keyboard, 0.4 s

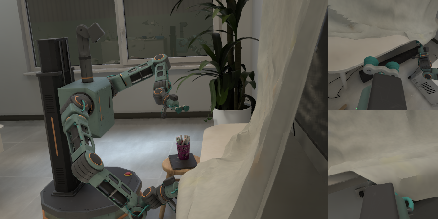R 61 560 1118, 77 -48 -42, -49 0 -87, 40. L 68 410 1614, 58 22 -78, -80 0 -60, 40. Camera 1114, -1 24 97, 100 6 0

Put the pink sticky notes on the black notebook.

R> d1 r48 w3 l1
